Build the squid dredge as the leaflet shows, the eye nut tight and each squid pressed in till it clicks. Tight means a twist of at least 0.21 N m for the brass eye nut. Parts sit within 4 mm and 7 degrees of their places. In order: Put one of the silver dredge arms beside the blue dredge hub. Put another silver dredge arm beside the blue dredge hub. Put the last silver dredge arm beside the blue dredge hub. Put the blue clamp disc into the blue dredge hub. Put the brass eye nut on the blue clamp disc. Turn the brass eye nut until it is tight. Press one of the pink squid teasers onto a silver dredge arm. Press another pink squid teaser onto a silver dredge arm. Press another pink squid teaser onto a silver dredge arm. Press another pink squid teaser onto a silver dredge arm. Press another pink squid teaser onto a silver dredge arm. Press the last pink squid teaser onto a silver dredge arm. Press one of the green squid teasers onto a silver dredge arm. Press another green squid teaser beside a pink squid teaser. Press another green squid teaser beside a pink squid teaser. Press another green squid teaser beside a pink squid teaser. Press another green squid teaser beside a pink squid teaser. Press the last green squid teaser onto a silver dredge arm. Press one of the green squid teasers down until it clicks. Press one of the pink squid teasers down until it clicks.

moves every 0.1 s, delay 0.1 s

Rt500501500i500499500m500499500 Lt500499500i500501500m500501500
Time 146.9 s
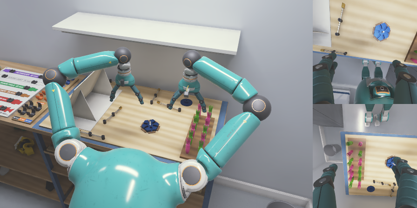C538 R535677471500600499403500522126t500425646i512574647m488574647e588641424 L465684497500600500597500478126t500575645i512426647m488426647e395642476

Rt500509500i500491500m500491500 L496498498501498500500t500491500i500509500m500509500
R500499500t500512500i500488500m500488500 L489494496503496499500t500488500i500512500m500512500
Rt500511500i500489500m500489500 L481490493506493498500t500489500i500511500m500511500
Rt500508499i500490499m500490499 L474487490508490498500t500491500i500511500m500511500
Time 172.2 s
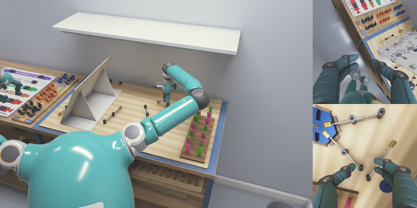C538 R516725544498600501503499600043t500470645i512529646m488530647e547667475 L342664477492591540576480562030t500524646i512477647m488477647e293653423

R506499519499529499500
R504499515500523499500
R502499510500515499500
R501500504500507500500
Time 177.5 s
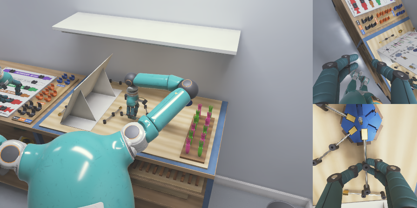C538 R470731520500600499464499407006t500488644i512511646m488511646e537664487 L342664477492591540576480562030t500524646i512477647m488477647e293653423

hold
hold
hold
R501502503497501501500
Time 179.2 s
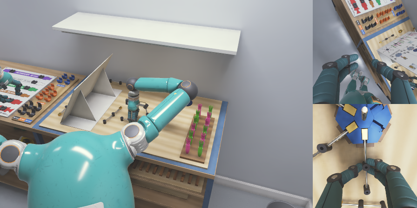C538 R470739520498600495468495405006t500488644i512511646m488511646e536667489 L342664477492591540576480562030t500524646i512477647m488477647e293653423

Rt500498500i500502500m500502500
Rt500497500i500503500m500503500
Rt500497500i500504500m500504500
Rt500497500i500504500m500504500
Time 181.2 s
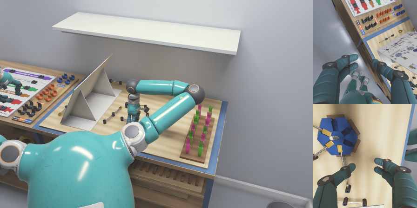C538 R472731503498600495468495406043t500470645i512530647m488529647e543666480 L342664477492591540576480562030t500524646i512477647m488477647e293653423

B499508483
B499511475
B499515466
B499518459
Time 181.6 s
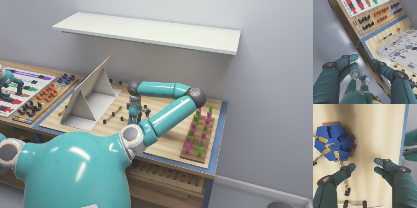C538 R474731499498600495462495408043t500470645i512530647m488529647e544666473 L343664481494591541579480558030t500524646i512477647m488477647e291653429

B499521452
B499524446
B499527439
B500529434
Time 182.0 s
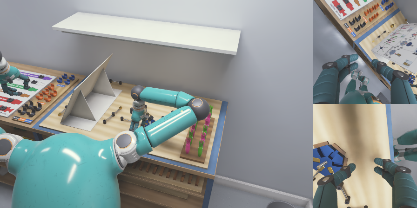C538 R479731488497600495448495415043t500470645i512530647m488529647e543666454 L346664491500591541587480545030t500524646i512477647m488477647e287653446

B500531430
B500533426
B499534423
B499535420
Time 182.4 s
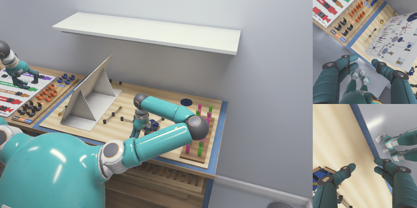C538 R482731472496600496431495428043t500470645i512530647m488529647e538666426 L354664504509591540595480525030t500524646i512477647m488477647e286653472

B500536419
B500536418
B500536419
B500536419
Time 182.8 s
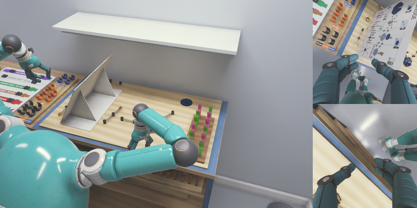C538 R482731454495600497415495447043t500470645i512530647m488529647e525666395 L365664516519591536598480500030t500524646i512477647m488477647e292653502

B499535421
B499533424
B500532428
B500530432
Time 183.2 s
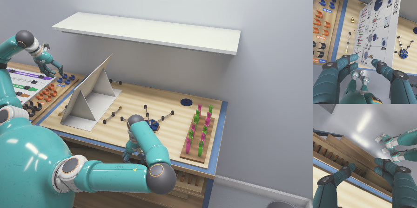C538 R477731436495600499405495469043t500470645i512530647m488529647e504666369 L378664525527591531595480477030t500524646i512477647m488477647e304653528

B499528437
B499526442
B499523448
B499520455
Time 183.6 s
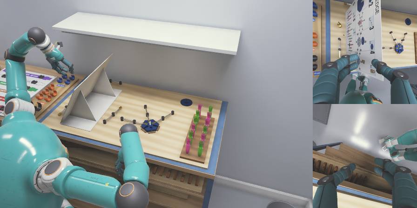C538 R470731424495600499401495487043t500470645i512530647m488529647e484666352 L390664529532591525589480460030t500524646i512477647m488477647e319653548

B499516463
B499513470
B500510478
B500506486
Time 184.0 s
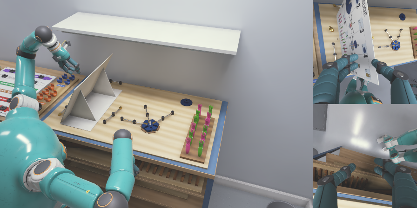C538 R466731418495600500400495498043t500470645i512530647m488529647e470666344 L397664531535591522584480450030t500524646i512477647m488477647e329653558

B500502494
hold
hold
hold
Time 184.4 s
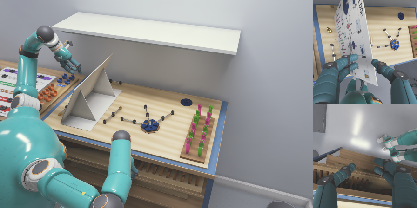C538 R465731416495600500400495500043t500470645i512530647m488529647e467666342 L399664531535591521584480449030t500524646i512477647m488477647e332653560

hold
R498500507500506500500
R497499514499512500500
R496498522499518500500
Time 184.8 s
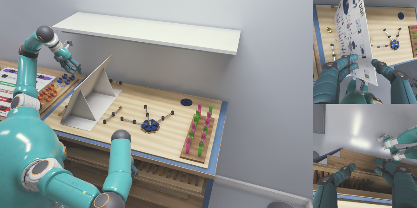C538 R465731418495600500400495506043t500470645i512530647m488529647e468666343 L399664531535591521584480449030t500524646i512477647m488477647e332653560

R494498528499524500500
R493498534499530500500
R492498539499534499500e516490543
R491498541499536499500e513488546
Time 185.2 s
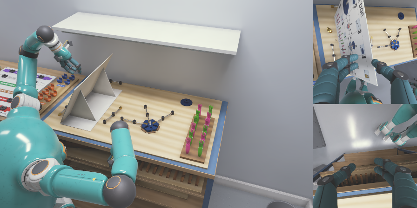C538 R462730432495600500410495543043t500470645i512530647m488529647e474663356 L399664531535591521584480449030t500524646i512477647m488477647e332653560

R490498541499537500500e509488547
R490498542499538500500e507490546
R491497541499538500500e503490546
R491497541499537500500e500490544
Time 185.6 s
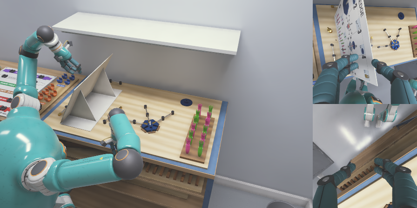C538 R458729450496600500447498585043t500470645i512530647m488529647e479658376 L399664531535591521584480449030t500524646i512477647m488477647e332653560

R491498541499537499500e497490544
R490498541499538499500e494490543
R491498542500538500500e491491542
R491498541500537500500e489492540
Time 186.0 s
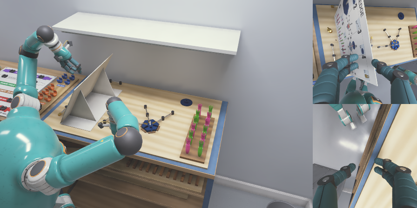C538 R454728468497600499500501600043t500470645i512530647m488529647e478654396 L399664531535591521584480449030t500524646i512477647m488477647e332653560

R491497541500537499500e486492540
R491498541500537499500e484494540
R490498541500537500500e482495539
R491498541500537500500e480497539
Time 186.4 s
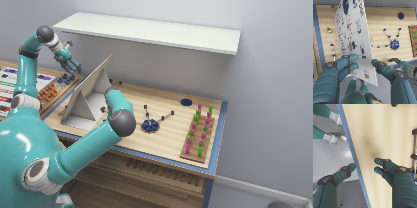C538 R450728486498600500553501584043t500470645i512530647m488529647e471650414 L399664531535591521584480449030t500524646i512477647m488477647e332653560

R491497541500538499500e478498538
R491498541500538499500e476500537
R490498541500537500500e474502536
R490498541500537500500e473505535
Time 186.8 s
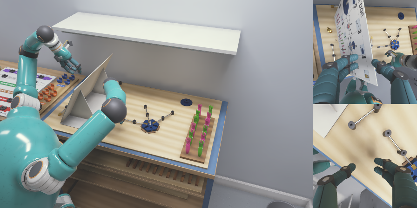C538 R446727504499600500591501542043t500470645i512530647m488529647e462650431 L399664531535591521584480449030t500524646i512477647m488477647e332653560

R491498541500537499500e471508534
R491497541501537499500e469511534
R491498540500536499500e466516534
R492498536500532499500
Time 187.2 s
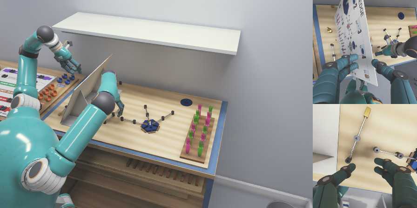C538 R441726522499600500599501487043t500470645i512530647m488529647e449654447 L399664531535591521584480449030t500524646i512477647m488477647e332653560

R493499531501528500500
R495499524501522500500
R497499518501516499500
R499499510501508499500
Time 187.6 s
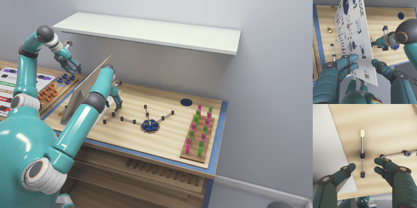C538 R438725535500600499587500451043t500470645i512530647m488529647e436663459 L399664531535591521584480449030t500524646i512477647m488477647e332653560

hold
R501500500500500500500
hold
R500500500
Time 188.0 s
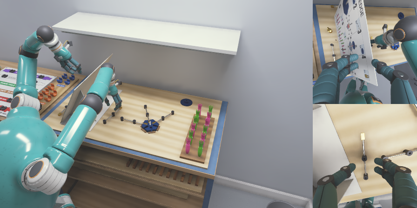C538 R438725536500600500585500447043t500470645i512530647m488529647e432666462 L399664531535591521584480449030t500524646i512477647m488477647e332653560

hold
R500501500t500503500i500496500m500496500
R498509501500499500500t500504500i500495500m500495500
R497518501500498500500i500495500
R497525501t500504500i500495500m500495500
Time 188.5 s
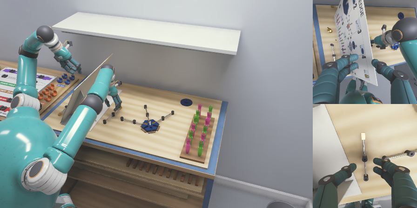C538 R438728536500600500585500448037t500472645i512526647m488526646e432667462 L399664531535591521584480449030t500524646i512477647m488477647e332653560

R499527501t500504500i500495500m500495500
R500522500t500504500i500495500m500495500
R500515500t500504500i500495500m500495500
R500507500t500504500i500495500m500495500
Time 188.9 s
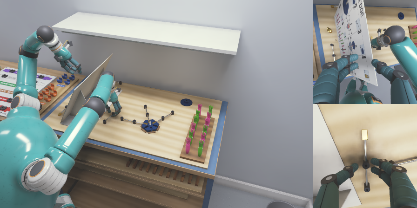C538 R437738537500600500586500449027t500477645i512521647m488521646e434671462 L399664531535591521584480449030t500524646i512477647m488477647e332653560

Rt500504500i500495500m500495500
R500500500t500504500i500495500m500495500
Rt500504501i500495500m500495500
Rt500504501i500495500m500495500
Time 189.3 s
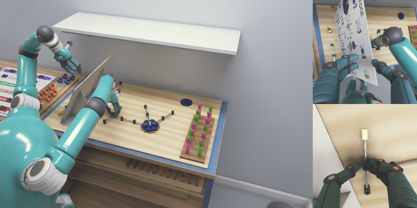C538 R437739537500600500586500449017t500482645i512515647m488515647e435672462 L399664531535591521584480449030t500524646i512477647m488477647e332653560

Rt500504500i500495500m500495500
Rt500505500i500495500m500495500
Rt500502499i500499499m500499499
Rt500510496i500493497m500494497
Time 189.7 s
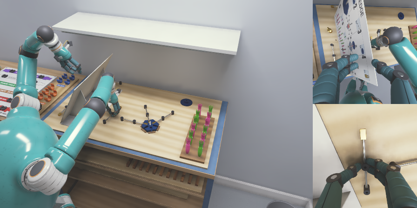C538 R437739537500600500586500449010t500484646i512512647m488511647e435672462 L399664531535591521584480449030t500524646i512477647m488477647e332653560

Rt500518491i500487494m500487494
R500498500t500523488i500482492m500483492
R500491500m500483492e497494499
R502483499i500482492m500482492e497489498
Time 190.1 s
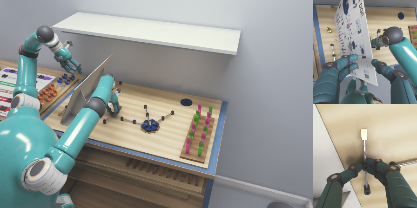C538 R437738537500600500586500449007t500487644i512511646m488511646e435672462 L399664531535591521584480449030t500524646i512477647m488477647e332653560

R509480491500502500500t500520490
R518480481500504500500
R529486470501507501500
R536491462501509501500e537469464
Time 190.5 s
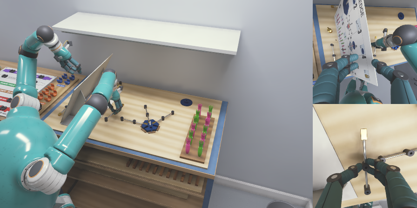C538 R443730531500600500584500445006t500487644i512511646m488511646e439664458 L399664531535591521584480449030t500524646i512477647m488477647e331653560

R539495457500510500500e534473462
R538497456500510500500e531478461
R538499456500509500500e528482461
R537500457500509501500e525487462
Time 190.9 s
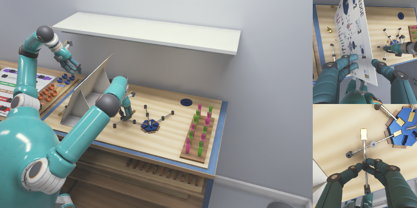C538 R460728512500600502574501433006t500487644i512511646m488511646e454652441 L399664531535591521583479449030t500524646i512477647m488477647e332653560

R534501463500508501500e520492467
R529505470499507500500
R519510481499505500500
R509514491
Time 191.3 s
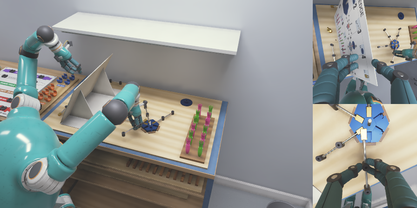C538 R473730497500600502566501425006t500487644i512511646m488511646e463648427 L399664531535591521583480449030t500524646i512477647m488477647e332653560

R504511497
R501504500
hold
hold
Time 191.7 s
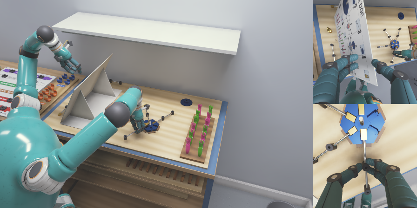C538 R475734496499600501565501424006t500487644i512511646m488511646e465649425 L399664531535591521584480449030t500524646i512477647m488477647e332653560

hold
R498504501497501499500
R497508501495501498500
R497508501
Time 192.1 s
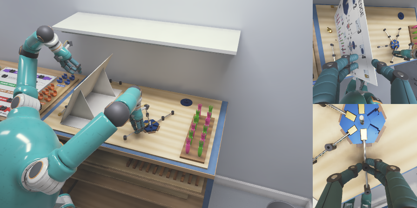C538 R474735496500600498565499424006t500487644i512511646m488511646e465650427 L399664531535591521584480449030t500524646i512477647m488477647e332653560

R499506501499501499500
R500506500
R500506500500500500500
R500506500
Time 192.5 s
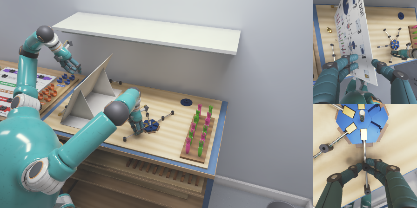C538 R474738496502600496564496423006t500487644i512511646m488511646e464651429 L399664531535591521584480449030t500524646i512477647m488477647e332653560

R500505500
R500503500
hold
hold
